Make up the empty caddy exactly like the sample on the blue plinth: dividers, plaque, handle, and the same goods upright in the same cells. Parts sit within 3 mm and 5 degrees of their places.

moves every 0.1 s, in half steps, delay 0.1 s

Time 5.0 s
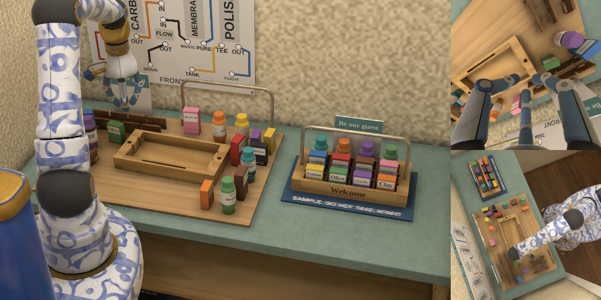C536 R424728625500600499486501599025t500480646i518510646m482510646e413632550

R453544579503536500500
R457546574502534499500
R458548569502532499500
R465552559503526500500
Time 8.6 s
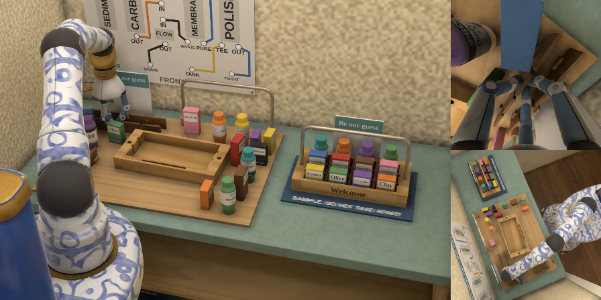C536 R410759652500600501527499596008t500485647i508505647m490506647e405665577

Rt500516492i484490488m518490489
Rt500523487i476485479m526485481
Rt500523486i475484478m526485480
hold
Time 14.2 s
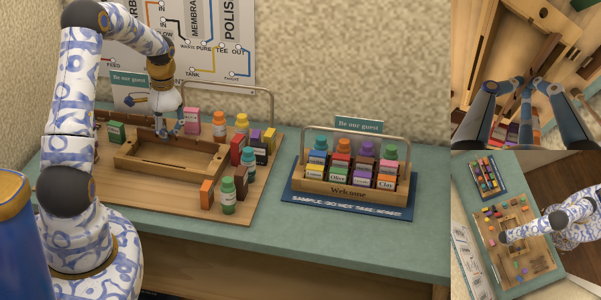C536 R451751620499600499533501594001t500488646i505504645m495504644e423642561

hold
hold
R499508498500500497500
R499518498
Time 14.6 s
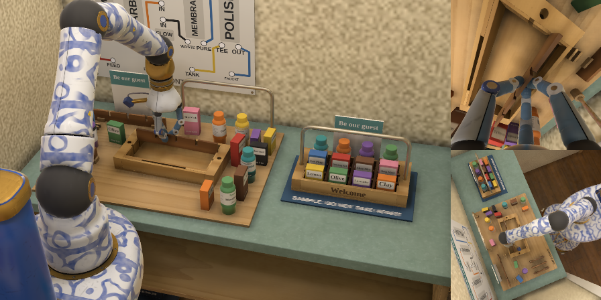C536 R451751620500600499533501594001t500488646i505504645m495504644e423642561

R500522500499500498500
R497522500497500497500
R497520500
R499516498500500497500
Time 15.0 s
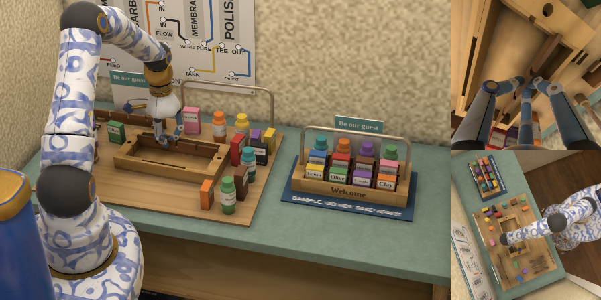C536 R451756620502600498533501594001t500488646i505504645m495504645e422644563

hold
R499502498
hold
hold
R500500500
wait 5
Ri476484478m523485480
hold
Rt500516491i483488486m516489487
Rt500505498i497496497m503497497
Rt500499500i503500500m497500500
Rt500499500i504500500m496500500
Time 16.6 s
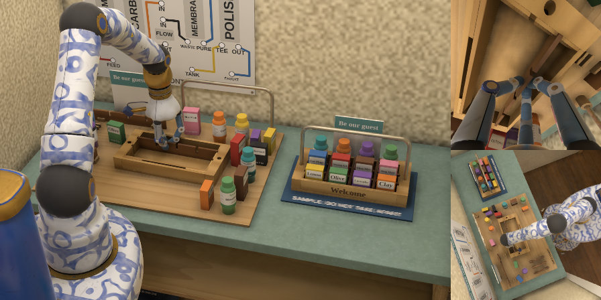C536 R451758620503600498533501594003t500487646i506505646m494505645e421645564

R500500500t500498499i504500500m496500500
Rt500498499i504500500m496501500
Rt500494500i509504501m492503501
Rt500494501i510505501m491504502
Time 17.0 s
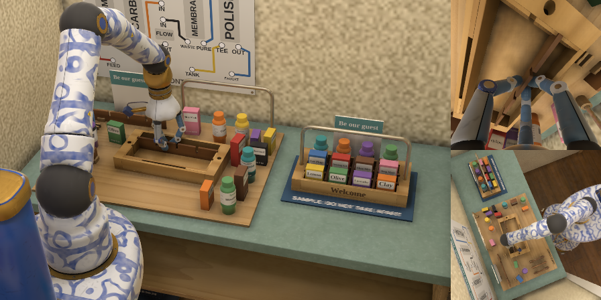C536 R451758620503600498533501594010t500484646i510506646m489506645e421645564

Rt500497501i508504501m494503502
Ri503501500
Rt500501500
hold
Ri499500500
hold
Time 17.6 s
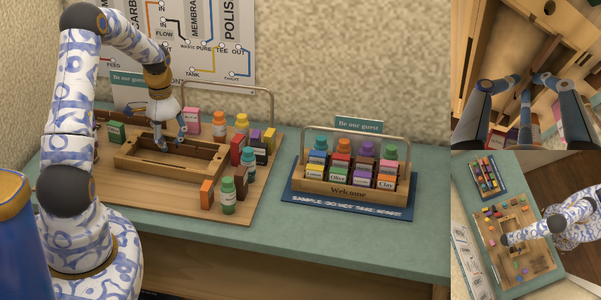C536 R451758620503600498533501594024t500481647i518510646m482510647e421645564

Rm501500500
R500496500t500499500m500501500
R500482500
R494466505
R474460529504498499500
R453464553509496498500
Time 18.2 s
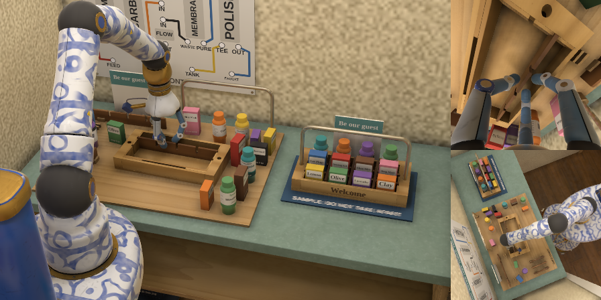C536 R450754621503600498533501594024t500480647i517510646m482510647e421643562

R440474569510496500500
R435486576512496498500
R430492579512496498500
R432496575512496498500
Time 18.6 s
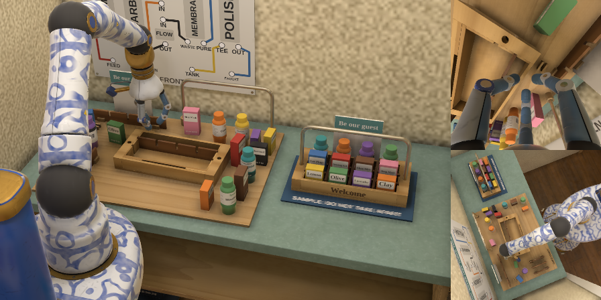C536 R438748635504600505530494595024t500480647i517510646m482511647e415645564

R435498576513496497500
R438502573513496497500
R442508565512496498500
R451512555510496500500
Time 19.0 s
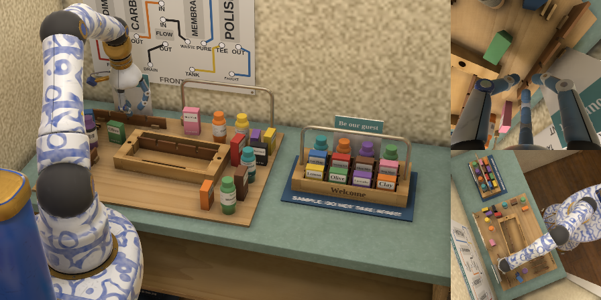C536 R423747652506599513528486595024t500480647i517510646m482511647e408653570

R469514535507498499500
R485516520
R493510508
hold
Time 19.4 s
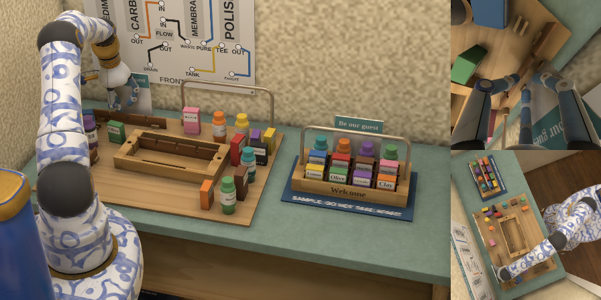C536 R416750661506598518526481595024t500480647i517510646m482511647e405660574

hold
hold
hold
R502510499501500502500
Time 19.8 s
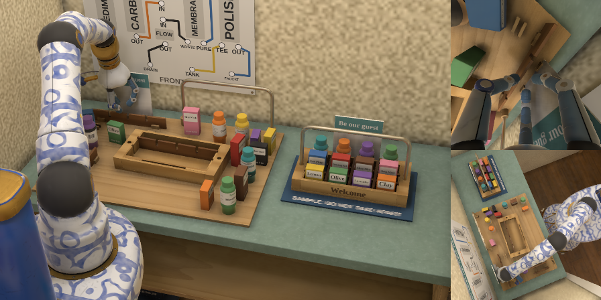C536 R415751661506598518526481595024t500480647i517510646m482511647e405660574

R503520497503500503500
R504528499503500503500
R502532499
R502526499
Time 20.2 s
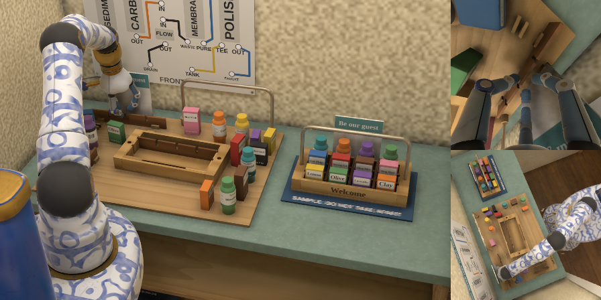C536 R416756661504598519526480594024t500480647i517510646m482511647e406661575

R500516500
R500508500
hold
hold
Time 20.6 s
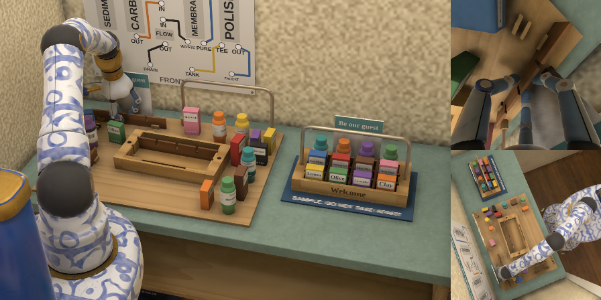C536 R416759661504598520526480594024t500480647i517510646m482511647e406662576

hold
Rt500505500i496498500m504497500
hold
Rt500505500i496498500m504497500
Rt500505500i496498500m505497500
Rt500505500i496498500m505497500
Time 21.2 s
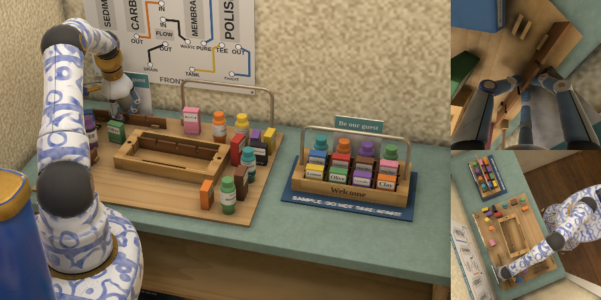C536 R416759661504598520526480594016t500485647i514508646m486508647e406662576

Rt500505500i496497500m505497500
Rt500499500i496497500m501500500
Rt500499499i495497500m500500499
Ri495496499
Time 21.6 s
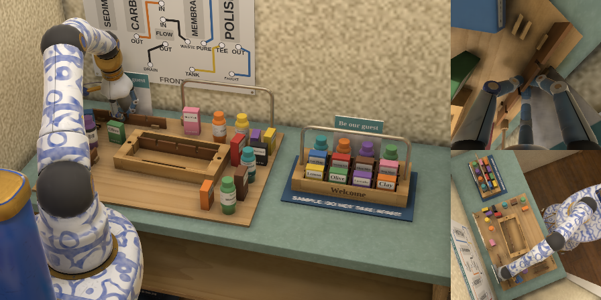C536 R416759661504598520526480594009t500487648i511507647m490507648e406662576

Ri494496499
Rt500510496i489493493m511493494
Rt500519490i480488484m521487486
Rt500524485i474484476m527484478
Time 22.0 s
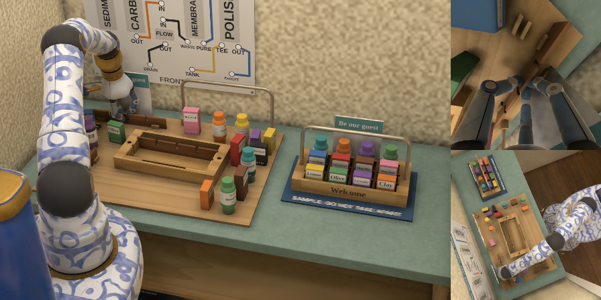C536 R416759661504598520526480594005t500486647i505505647m491506646e406662576

Rt500523486i475484478m525485480
hold
hold
R500480500
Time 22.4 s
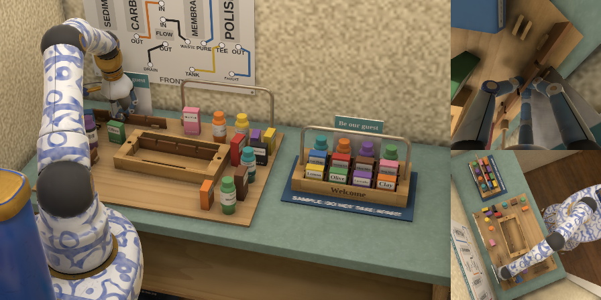C536 R416759661504598519526480594001t500488646i504504646m494504645e406663576

R503460497
R513440482498500501500
R528432462497502503500
R544442439494502505500
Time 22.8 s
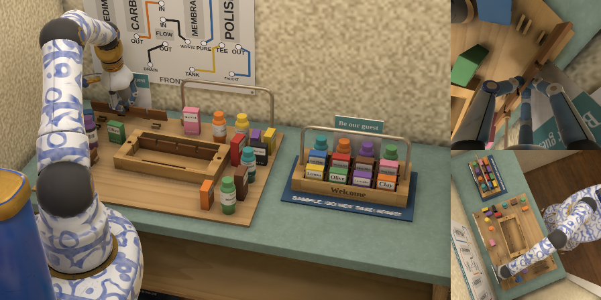C536 R418749658503598519527481594001t500488646i504504646m494504644e407657573

R555462422492502506500
R560478415489502506500
R561488413489502506500
R562492411489502506500e527462460
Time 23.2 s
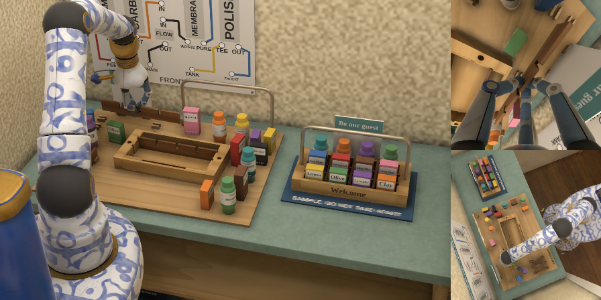C536 R430742641500599514528487595001t500488646i504504646m494504644e413644563

R564494410489502506500
R559498414489502506500
R557502418489502506500
R553506426491502505500
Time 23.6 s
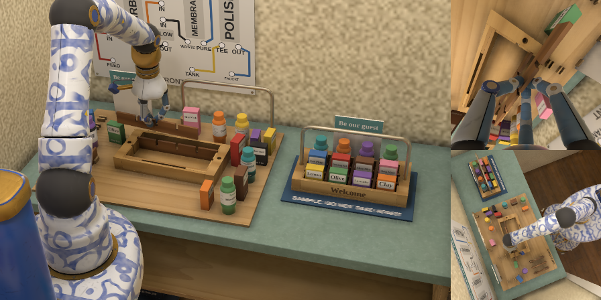C536 R443741622495600508530494595001t500488646i504504646m494504644e420636554

R544512436493502503500
R527518460494502502500
R513520482
R505514493
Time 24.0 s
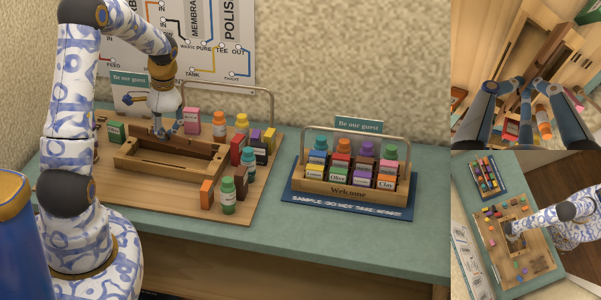C536 R451744610493600504532498595001t500488646i504504646m494504644e425633550

hold
hold
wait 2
R500502500
R499506498503500497500
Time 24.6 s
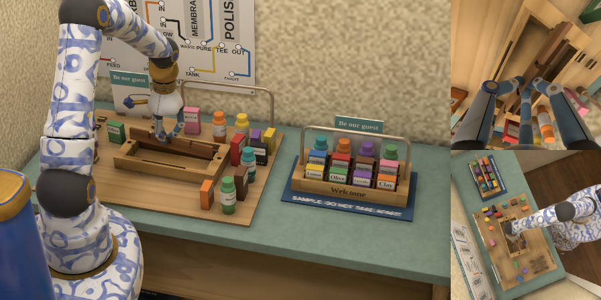C536 R451746610493600504532499595001t500488646i504504646m494504644e426634551

R497510500505498496500
R498508501
R500508500
R500506500
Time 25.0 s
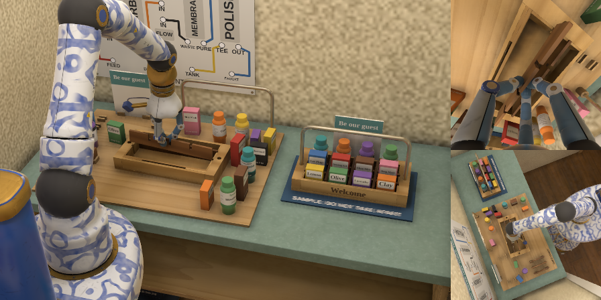C536 R451747610495600506531496595001t500488646i504504646m494504644e425634551

R500502500
R501502502500498500500
R501502502
R501502502500498500500
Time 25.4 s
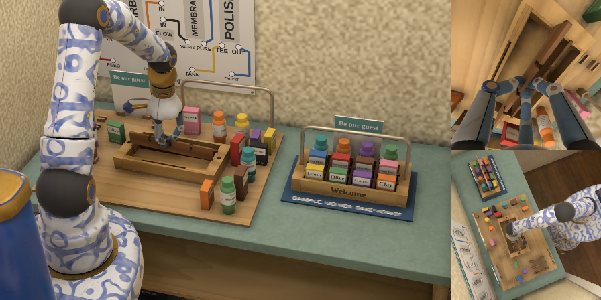C536 R451748610495600505530496595001t500488646i504504646m494504644e426634551

hold
R500502500
R500504500500500497500
R502506499499502496500
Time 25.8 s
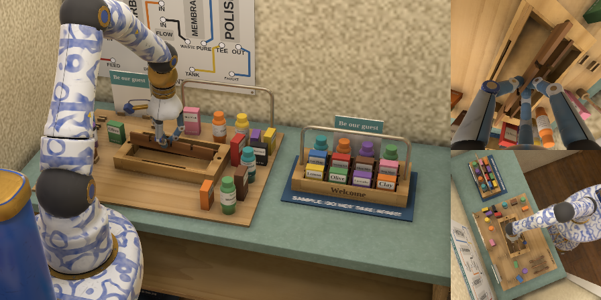C536 R451749610495600505529496596001t500488646i504504646m494504644e426635552

R500506497
R499504498500500497500
R500504500499500496500
hold
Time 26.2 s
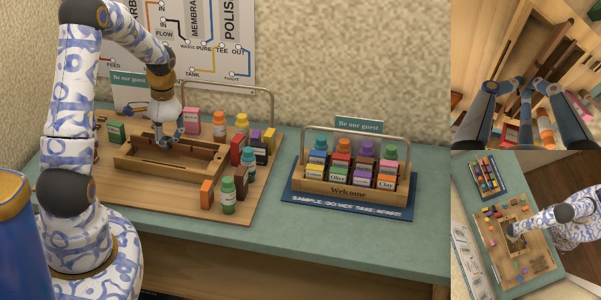C536 R451750610497600505530496595001t500488646i504504646m494504644e425635552

R501502502
R501500502500502500500
R501502502
R501502502499502498500
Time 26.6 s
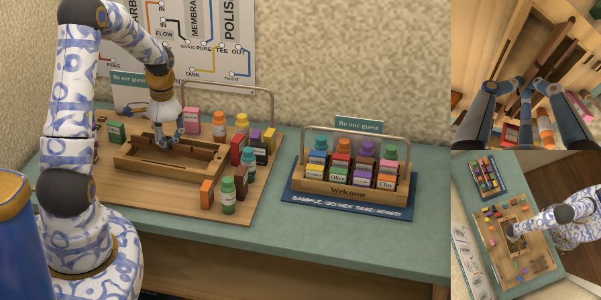C536 R451751610498600505531496595001t500488646i504504646m494504644e424635553

hold
R500502500500500497500
R497502500
hold
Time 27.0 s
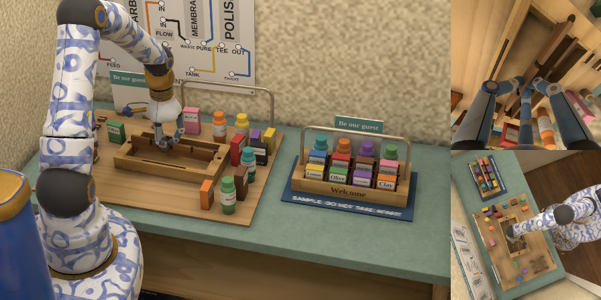C536 R452751611500600504531496595001t500488646i504504646m494504644e424636554

R499500498499500498500
hold
R500500500
hold
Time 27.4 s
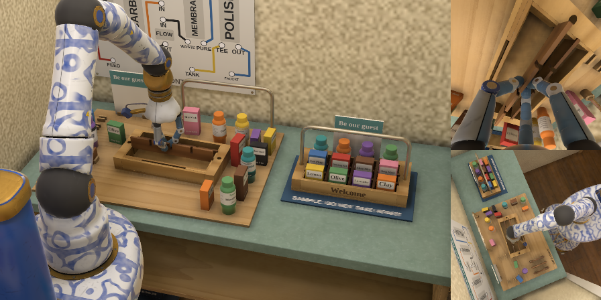C536 R451752610501600504531496595001t500488646i504504646m494504644e423636554

hold
R500508500
R500516500498500501500
R500520500
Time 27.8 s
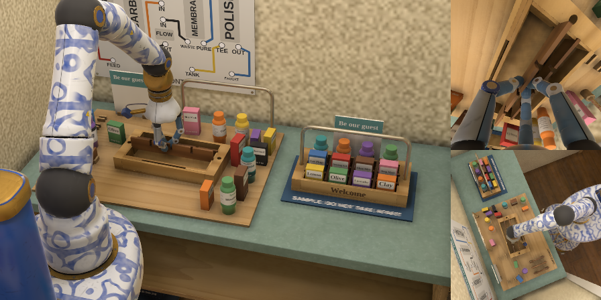C536 R451752610501600504531496595001t500488646i504504646m494504644e423636554

R500522500
R500520500497498500500
R500516500
R500508500
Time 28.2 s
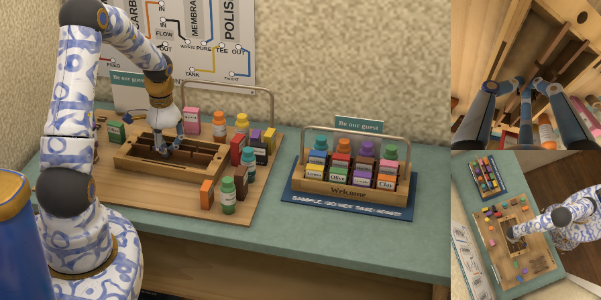C536 R451757611500600502531498595001t500488646i504504646m494504644e424639557

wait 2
Rt500512494i487492490m513492491
Rt500501500i499500500m501500500
Rt500499500i501500500m499500500
R500502500t500499500i501500500m499500500
Rt500498499i501500499m499500499
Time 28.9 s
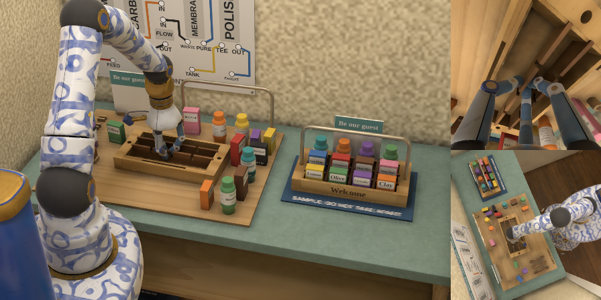C536 R451758611500600502531498595005t500486647i506505646m492505645e424639558

Rt500498499i502501499m498501499
Rt500493500i510505500m494503501
Rt500494500i512505500m493503501
Rt500498501i509503501m494503502
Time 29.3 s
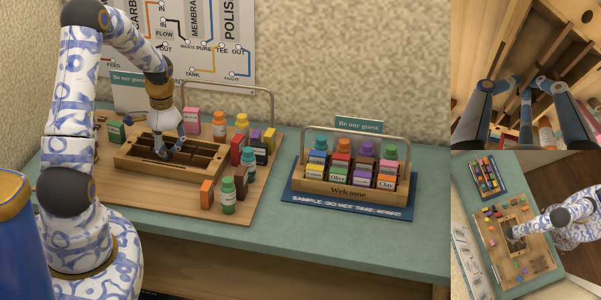C536 R451758611500600502531498595015t500481646i511508646m489507645e424639558

Ri504501501m496502501
Ri500500501
hold
Rm499500500
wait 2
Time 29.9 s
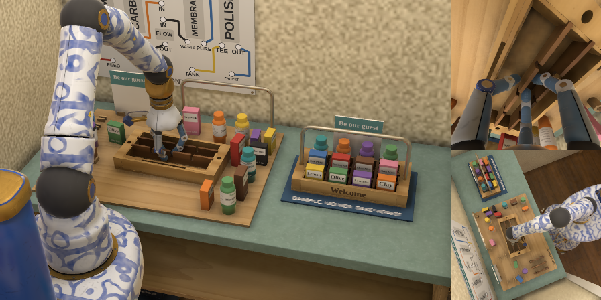C536 R451758611500600502531498595023t500481647i517510647m483510646e424639558

R500480500
R496462498500498500500
R473448496500478500500
R449444495500456500500
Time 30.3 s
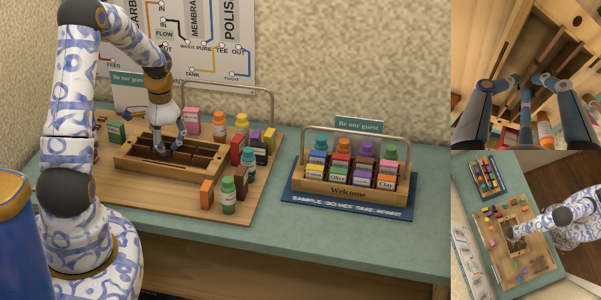C536 R450753610500600502528498596023t500481647i517510647m483510646e423637555

R430462490500440500500
R419482488497430500500
R416494488497426500500
R413498488498424501500
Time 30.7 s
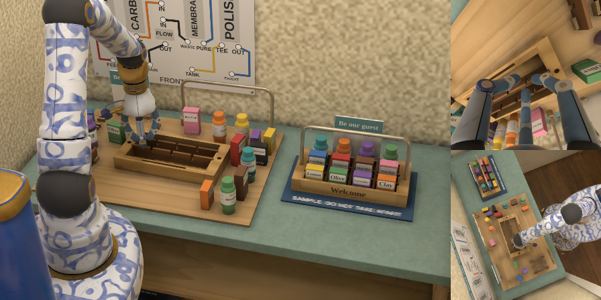C536 R434745608500600502480498598023t500481647i517510647m483510646e419631548

R413498488498426501500
R416500488500428500500
R416502488500426500500
R417502487498430501500
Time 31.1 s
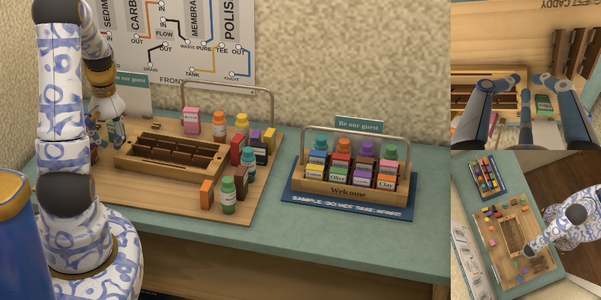C536 R415745606500600502429499571023t500481647i517510647m483510646e415629544

R424508489498436501500
R437516492498444501500
R457520494500462500500e484508513
R479520496500482500500e486506511
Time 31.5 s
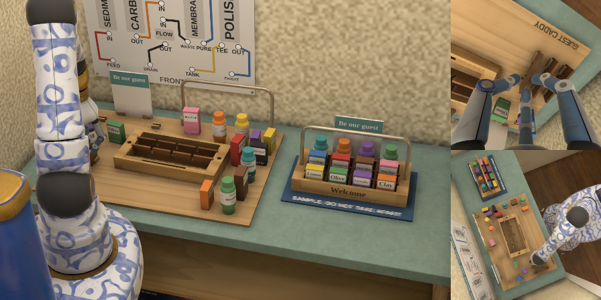C536 R399748603500600501405500532023t500481647i517510647m483510646e412629545

R493512498500492500500
R497504500
hold
hold
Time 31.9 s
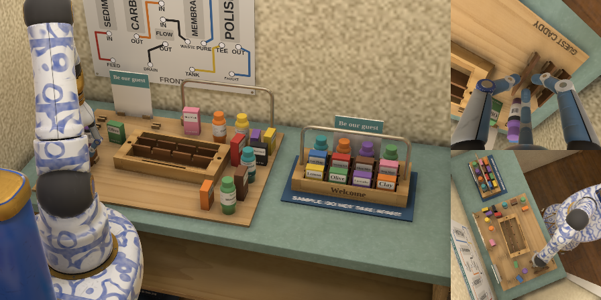C536 R397750603500600501403500526023t500481647i517510647m483510646e410630547

hold
R500510500
R497520500500502503500
R497528500
R498530501
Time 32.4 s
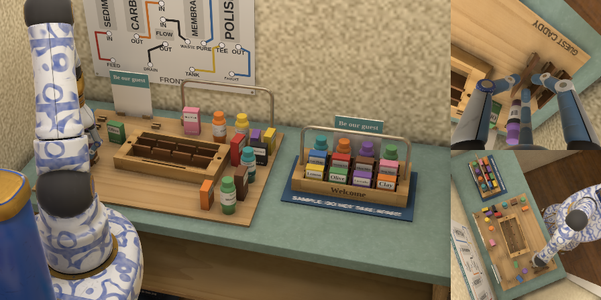C536 R397752603499600501404499527023t500481647i517510647m483510646e410631548

R498526501
R500518500
R502508499
hold
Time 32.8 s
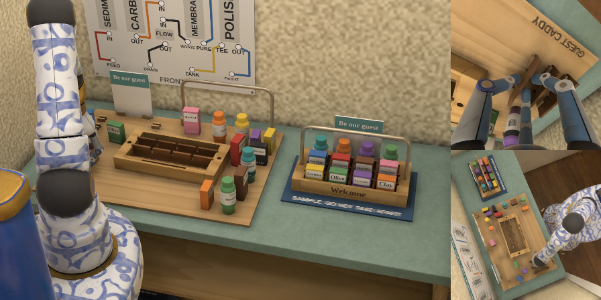C536 R397758603499600501404499527023t500481647i517510647m483510646e410634552

hold
Rt500504500i497498500m502499500
Rt500506500i495497500m504498500
Rt500506500m504498500
Rt500506500i495497500m504498500
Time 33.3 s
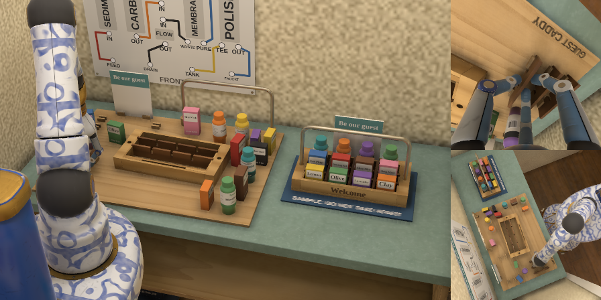C536 R397758603499600501404499527017t500484647i514509647m485509647e410634552

Rt500506500i495497500m504498500
Rt500501499i495497499m504497500
Ri494496499m500499500
Ri494495499
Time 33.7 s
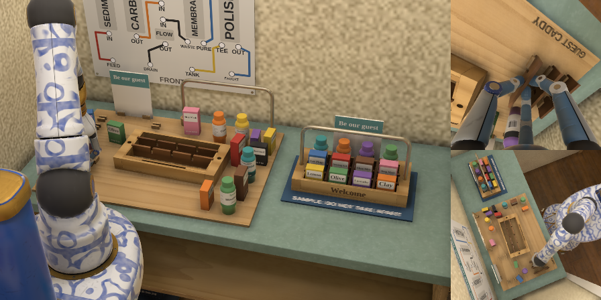C536 R397758603499600501404499527009t500488648i510507648m489507647e410634552

Rt500507497i495496496m506496496
Rt500516492i485490488m518490489
Rt500524487i476485479m526485481
Rt500525485i476483478m524484481
